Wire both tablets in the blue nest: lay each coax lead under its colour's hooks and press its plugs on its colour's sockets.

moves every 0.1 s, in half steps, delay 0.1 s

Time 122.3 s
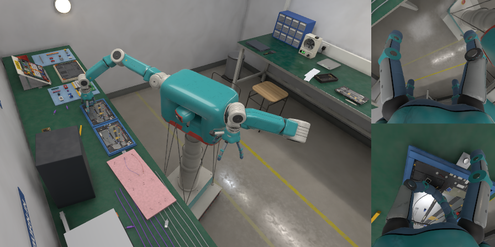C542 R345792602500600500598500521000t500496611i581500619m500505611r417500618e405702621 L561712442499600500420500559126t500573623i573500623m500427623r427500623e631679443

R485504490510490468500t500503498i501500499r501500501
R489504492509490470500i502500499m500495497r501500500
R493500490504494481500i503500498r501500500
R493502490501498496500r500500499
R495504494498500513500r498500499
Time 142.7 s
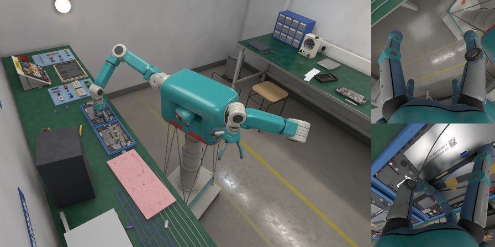C542 R372793577501600499570500571000t500495611i590500614m500505611r414500616e408694622 L561712442499600500420500559126t500573623i573500623m500427623r427500623e631679443

hold
R502500501t500502499m500497498
R502498501t500501499m500498499
Rt500499500m500501500r499500500
R500496500t500498500m500502500r499500500
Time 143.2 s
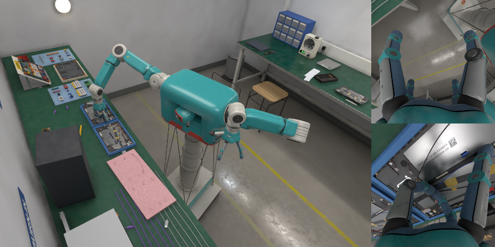C542 R373793577501600499570500571000t500495611i590500614m500505611r415500617e408694622 L561712442499600500420500559126t500573623i573500623m500427623r427500623e631680443

R500484500t500496500m500504500r500500499
R500472503502502501500t500499500m500501500r499500499
R493466520499512502500t500499500i502500499m500501500r497500497
R481468540499524502500t500499500i504500497r493500495
R468480573500544500500r492500494
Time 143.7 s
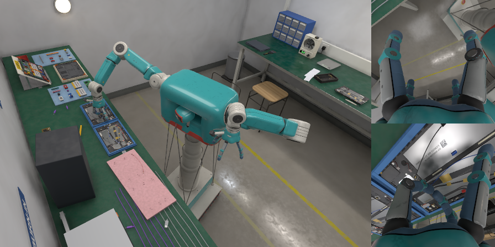C542 R371788580500600499575500566002t500493611i590500614m500508611r413500615e410690622 L561712442499600500420500559126t500573623i573500623m500427623r427500623e631680443

R454492600500562500500
R449496609500568500500i504500497r495500496
R453496604500562500500i503500497
R465498580500548500500i503500497
R477498553500532500500i503500497
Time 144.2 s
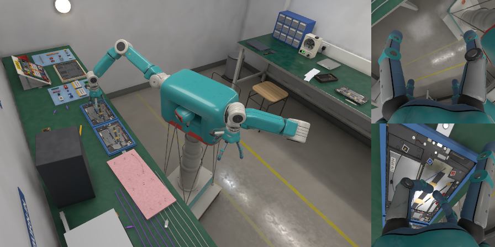C542 R359786606500600500598500518003t500492611i593500611m500508611r405500609e412686624 L561712442499600500420500559126t500573623i573500623m500427623r427500623e631680443

R489498526502516501500i502500498
hold
R500498500500500500500
Ri502500498
hold
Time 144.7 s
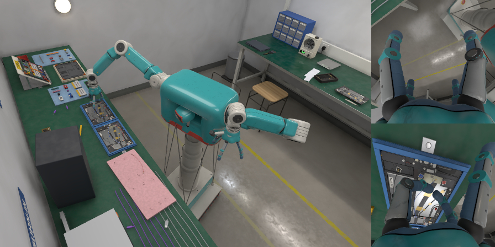C542 R357786610500600500600500507003t500492611i592500612m500508611r404500609e412687624 L561712442499600500420500559126t500573623i573500623m500427623r427500623e631680443

R502500501i502500498
R503512500500498500500i502500498
R505524496500494500500i502500498
R505528496
R504526498500496500500
R502522501i504500497
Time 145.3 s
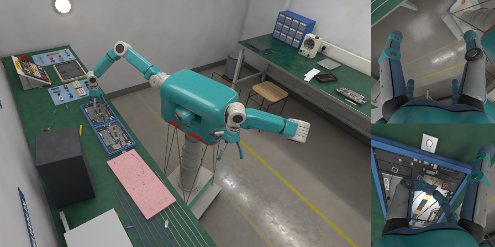C542 R358791610500600500599500510003t500492611i590500614m500508611r404500609e411689624 L561712442499600500420500559126t500573623i573500623m500427623r427500623e631680443

R502516501
R500508500
Ri503500497
Ri503500497m500501501
Ri503500497
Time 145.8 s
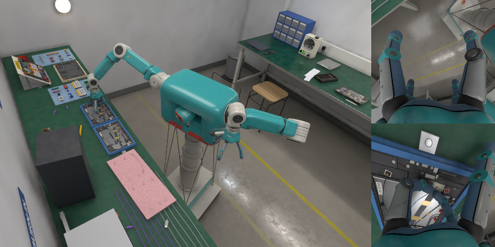C542 R358795610500600500599500511003t500492611i593500611m500508611r404500609e410692624 L561712442499600500420500559126t500573623i573500623m500427623r427500623e631680443

hold
hold
R500500500
hold
hold
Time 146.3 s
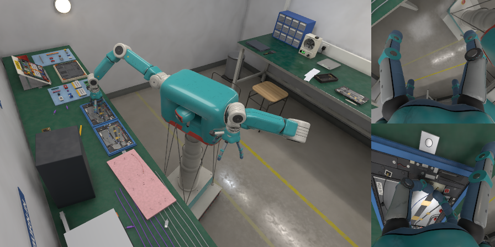C542 R358795610500600500599500511003t500492611i593500612m500508611r404500609e410692624 L561712442499600500420500559126t500573623i573500623m500427623r427500623e631680443

R500502500
Rm500501501
Rt500500501
hold
hold
Rt500503501m500497501
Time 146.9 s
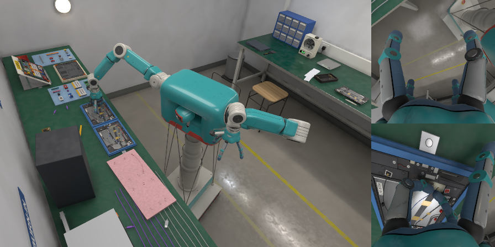C542 R358795610500600500599500511002t500492611i593500611m500508611r404500609e410692624 L561712442499600500420500559126t500573623i573500623m500427623r427500623e631680443

R502504501t500504501m500496501
Rt500504501m500496501
Rt500501499i503500497m500498499
R502504501t500503497i501500499m500495496r504500503
Ri498500502r505500504
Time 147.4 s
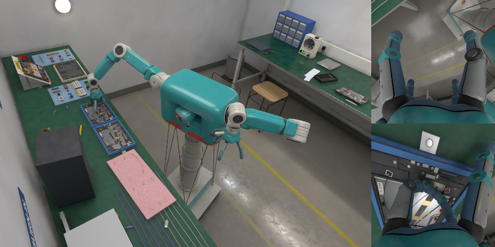C542 R358795610500600500599500511000t500495611i593500612m500505611r405500609e410692624 L561712442499600500420500559126t500573623i573500623m500427623r427500623e631680443

Ri497500503r505500504
Ri497500503r505500504
hold
R502498501
R502492501i498500501r505500504
R500486503i497500502r505500504
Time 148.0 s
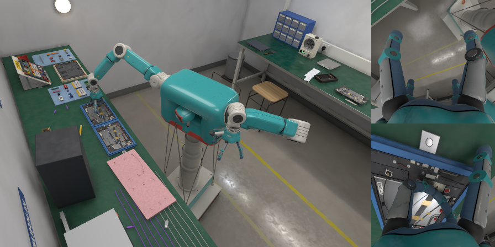C542 R358794609500600499599500511000t500495611i587500616m500505611r409500613e410692624 L561712442499600500420500559126t500573623i573500623m500427623r427500623e631680443

R500482503i496500502r506500504
R500488500i496500502r506500504
hold
Ri496500502r505500503
hold
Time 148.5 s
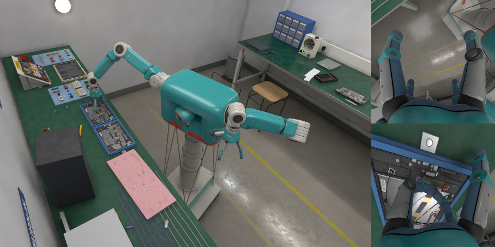C542 R358792610500600500599500511000t500495611i582500619m500505611r417500618e411690624 L561712442499600500420500559126t500573623i573500623m500427623r427500623e631680443

R500498500501498498500
R489500495505492486500t500503498m500495497
R478500487506486475500i501500500
R473502483506482467500i502500499m500496497r499500499
R473502483505482469500i502500499
R478504482504490481500i502500499r497500498
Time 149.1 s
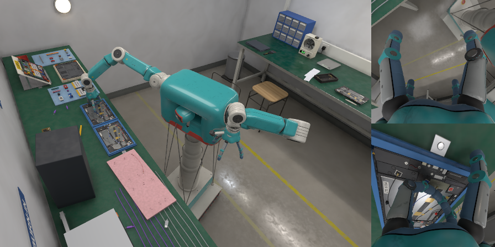C542 R355792608516599504596483520000t500495611i581500619m500505611r420500620e405701621 L561712442499600500420500559126t500573623i573500623m500427623r427500623e631680443

R483506486i502500499m500496498
R486508488498502513500t500502499i502500499r495500498
R490512490496504527500 L496498499
R500504500499504519500i501500499r499500499
hold
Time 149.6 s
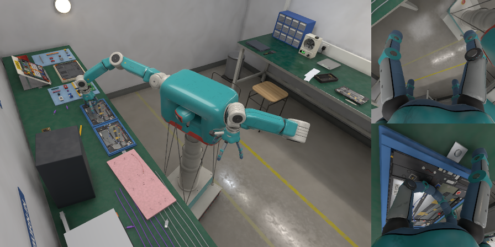C542 R351793605517599504595483527000t500496611i584500618m500505611r415500617e404705619 L561712442499600500420500559126t500573623i573500623m500427623r427500623e631679443

hold
R499502502
hold
R500496503
R502492504
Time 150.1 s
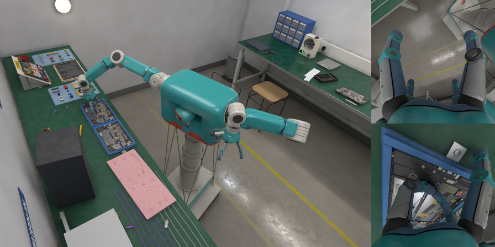C542 R351793605514599503596486525000t500496611i584500617m500505611r415500616e404704620 L561712442499600500420500559126t500573623i573500623m500427623r427500623e631679443

R500498503
R500504503
hold
hold
hold
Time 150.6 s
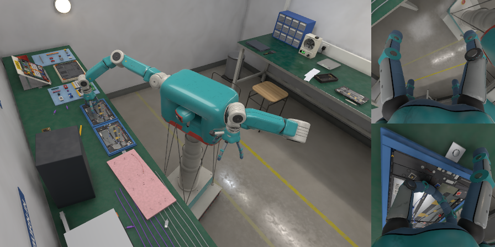C542 R351793605513599503596486525000t500496611i584500617m500505611r415500616e404704620 L561712442499600500420500559126t500573623i573500623m500427623r427500623e631679443

R502502501
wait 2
R502500501i501500500m500497498
R502498501t500501499m500499499
Rt500499500i499500500m500501500
R500496500
R497486500499500504500t500498500m500502500
R492476501497500510500t500496500m500504500
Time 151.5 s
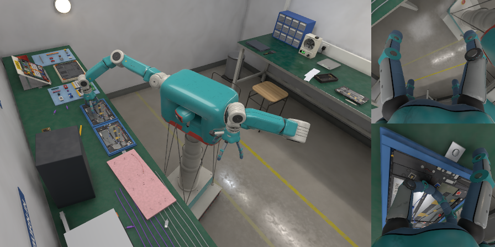C542 R351792605512599503596487525000t500494611i583500617m500506611r415500617e405702621 L561712442499600500420500559126t500573623i573500623m500427623r427500623e631679443

R483480503495500521500t500490500i505500497m500510500r495500497
R475488504491500530500t500483500i509500494m500517500r493500495
R472494505491500533500t500478502i509500494m500522501r493500495
R475494504494500530500t500484501i508500495r494500495
R484496501494500518500m500511501
